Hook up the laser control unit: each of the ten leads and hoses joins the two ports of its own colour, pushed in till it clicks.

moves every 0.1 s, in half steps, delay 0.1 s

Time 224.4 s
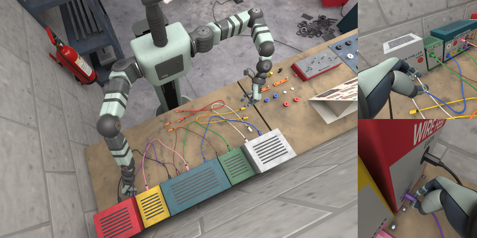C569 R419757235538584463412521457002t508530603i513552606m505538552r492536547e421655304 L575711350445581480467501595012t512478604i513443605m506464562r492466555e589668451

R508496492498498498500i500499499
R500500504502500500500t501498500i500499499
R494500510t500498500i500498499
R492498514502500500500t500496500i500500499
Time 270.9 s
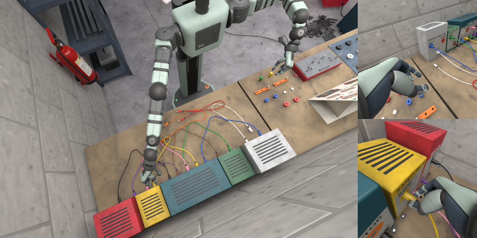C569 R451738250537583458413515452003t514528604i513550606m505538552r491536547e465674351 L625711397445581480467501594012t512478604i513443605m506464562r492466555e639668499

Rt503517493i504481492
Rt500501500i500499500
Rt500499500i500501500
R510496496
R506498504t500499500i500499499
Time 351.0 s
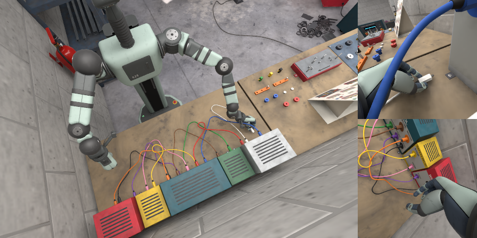C569 R410694278465589528544542421012t512522605i513557605m505536562r492534555e417611347 L600768332528581449410504458004t513472605i513449605m505463562r492466555e548681392

L496472502m500500497
L498486502m500500497r500500498
Lr500500498
hold
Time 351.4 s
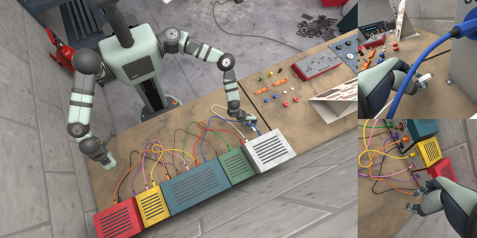C569 R410694278465589528544542421012t512522605i513557605m505536562r492534555e417611347 L600764333528581449410504458003t514472604i513449605m505463558r492466552e549679394

Lm500500497r500500498
L496494502
L496484508498502500500r500500498
L498472516496502502500m500500498r500500498
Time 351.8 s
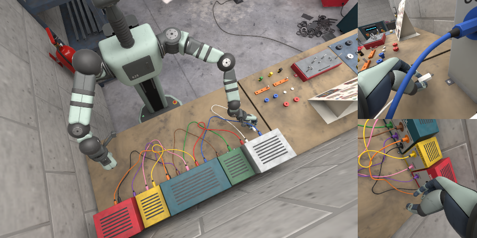C569 R410694278465589528544542421012t512522605i513557605m505536562r492534555e417611347 L600763333528581448409504458003t514472604i513449605m505463555r492466550e549678395

L501454530488504508500e526470565
L499436540480508513500e534460601
L491420550472512519500t502486495i502513495m500499499r500499499e527460631
L481408554463514525500
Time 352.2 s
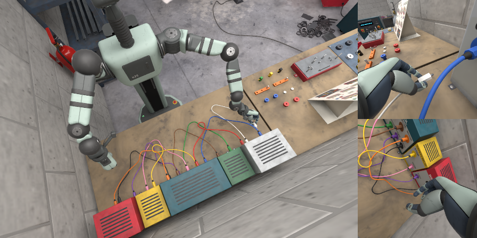C569 R410694278465589528544542421012t512522605i513557605m505536562r492534555e417610347 L600752339520576438408493462003t514472604i513449605m505463553r492466548e555670416

L469406545459516529500t502484494i502516494
L457406535457518529500t502481493i503518493r499499499
L443414527457518529500t503479491i504521491
L432424518461516527500t503476489i504523489
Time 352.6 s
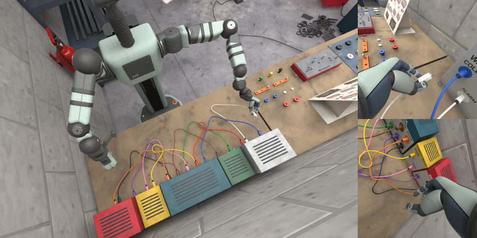C569 R410694278465589528544542421012t512522605i513557605m505536562r492534555e417611346 L592732347497556417409464479003t514471604i513449605m505462553r492465547e552670446

L418436510471512521500t503474488i505525488r500499500
L408448502482510516500
L404462486494510510500t503478490i503523489
L407474472504510504500t502480492i503520491
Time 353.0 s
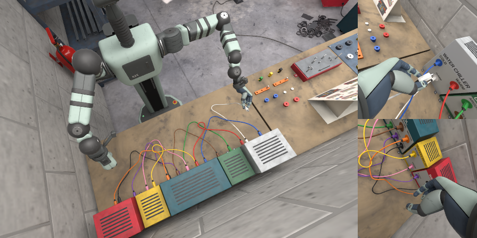C569 R410694278465589528544542421012t512522605i513557605m505536562r492534555e417611346 L573719348483537409414449495003t514471604i513449605m505462553r491464547e548673456

L411488452514514500500t502488496i502512496m500500499r500500499
L418498436518516500500t501489497
L422508422520516498500t504489496i496513495
L424514418518512498500i499512496
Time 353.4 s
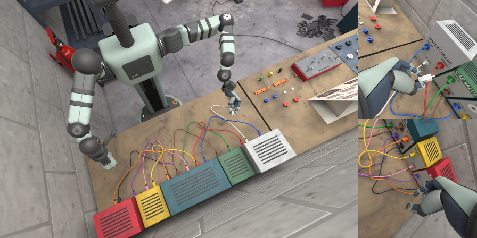C569 R410694278465589528544542421012t512522605i513557605m505536562r492534555e417611346 L555717336473546415415448499004t513472604i515449605m505462552r491464546e554666438

L424518416518508498500e510464354
L424520416516504498500e494472350
L426524414516500498500e476472347
L428526416516496498500e458476347
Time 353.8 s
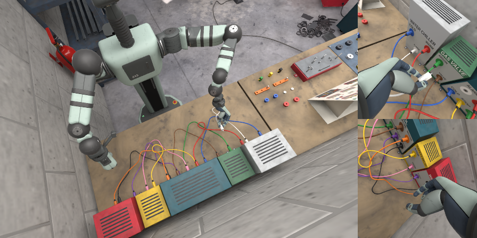C569 R410694278465589528544542421012t512522605i513557605m505536562r492534555e417611346 L539722318469557424414449497003t516471604i513448605m505462552r491464546e553658407

L430528416516488498500e440486348
L434532418516482500500e424500354
L444536425516478500500
L452538433516476500500
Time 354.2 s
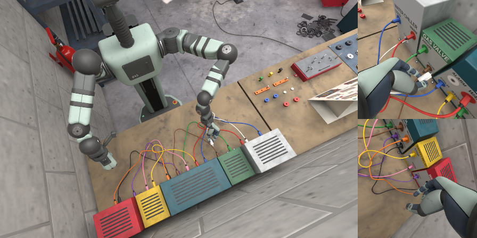C569 R410694278465589528544542421012t512522605i513557605m505536562r492534555e417611347 L526730300477566429415451482003t516471604i513448605m505462552r491464546e538657376

L465534445512478500500
L479528461508484500500t500489497m500500501
L489522478506490500500
L494514490
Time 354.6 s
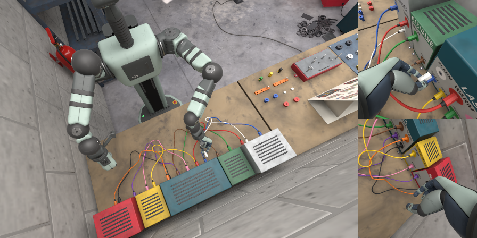C569 R410694278465589528544542421012t512522605i513557605m505536562r492534555e417611347 L520737288487572432419453466004t516471604i513448605m505462552r491464546e525662363

L500504498500498500500
hold
hold
L498498502
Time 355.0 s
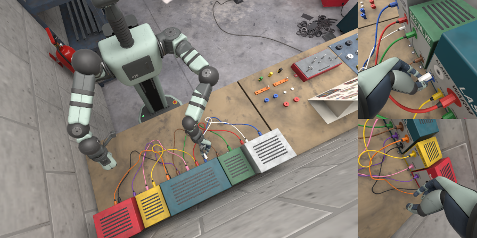C569 R410694278465589528544542421012t512522605i513557605m505536562r492534555e417611347 L520739288488573432419453464004t515471604i513448605m505462553r491464546e524662362

L498498500
L498498496
L500500494
L502500492
L502498492
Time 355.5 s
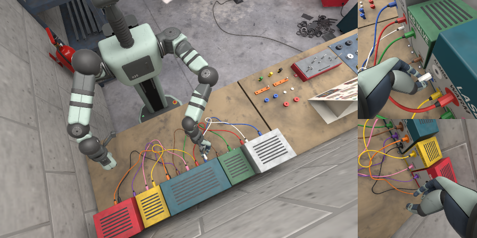C569 R410694278465589528544542421012t512522605i513557605m505536562r492534555e417611347 L520739286488573432419453464004t515471604i513448605m505462553r491464546e522663361

L502498492
L502498494
L502498496
L502498496
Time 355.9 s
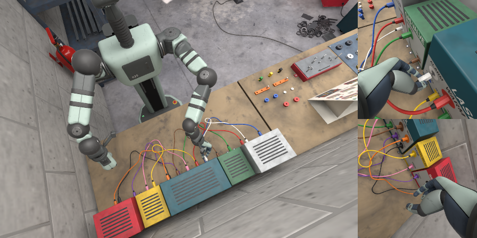C569 R410694278465589528544542421012t512522605i513557605m505536562r492534555e417611347 L521739284488573432419453464004t515471604i513448605m505462553r491464546e521663360

L504498496t502487495i502514495
L504498494t503484494i503516494
L506496490t503482493i503519492
L506496488t504480492i504522491
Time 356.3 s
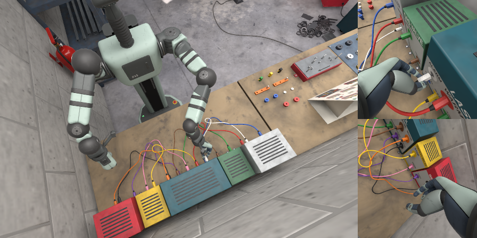C569 R410694278465589528544542421012t512522605i513557605m505536562r492534555e417611347 L522739283488573433419453464003t514471604i513448605m505462553r491464546e521663360

Lt504477490i505524489
Lt505475488i505526487
hold
hold
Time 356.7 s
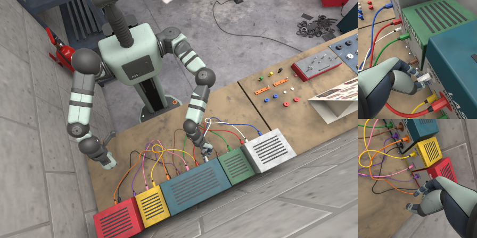C569 R410694278465589528544542421012t512522605i513557605m505536562r492534555e417611346 L522739283488573433419453464002t513470604i513448605m505462553r491464546e520663360

L502496488t507470484i507532482
L504496484t507469482i507533480
L504494480i508534480
L504496482
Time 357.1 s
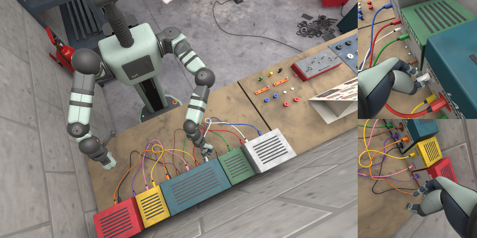C569 R410694278465589528544542421012t512522605i513557605m505536562r492534555e417611346 L522739282488573433419453464002t513469603i513448605m505462553r491464546e519663359

L502494484
Lt505469482
hold
hold
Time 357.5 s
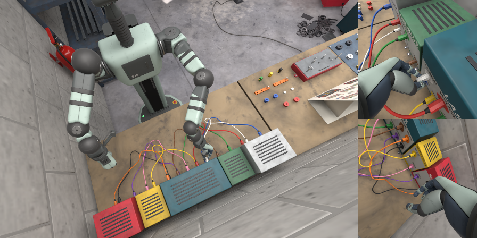C569 R410694278465589528544542421012t512522605i513557605m505536562r492534555e417611346 L523739281488573433420453464001t511469603i513447605m505462553r491464546e518664359

L502496488t505476488i506528487
L502496490t502491497i502510497
L500498492498500498500t501500500i500501500
L500498496t501501500i500500499
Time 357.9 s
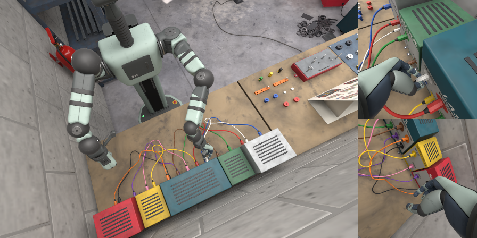C569 R410694278465589528544542421012t512522605i513557605m505536562r492534555e417611346 L523738280488573433419453464003t510469603i512445606m505462553r491464546e518663358

L498500502500500500500t501501500i500501499
L498498508t501501500i500500499
L498490514t501503500i500498500
L499482522t501505500i500497500
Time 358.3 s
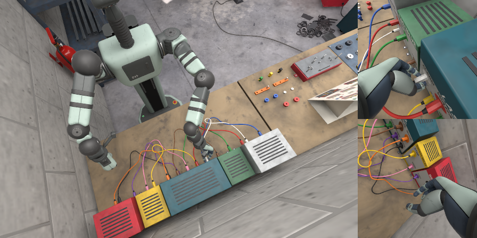C569 R410694277465589528544542421012t512522605i513557605m505536562r492534555e417611347 L523738281488573433419453464006t511471603i512443605m505462553r491464546e519663359

L501472534502504498500t500504500
L501462546502512496500t500504500i500499500m500501502r500501502
L502454564502524492500t500503501i500501500m500501506r500501504
Rt500498500i500502500 L504450580502536488500t501505501i500499500m500502506r500501504e570464568
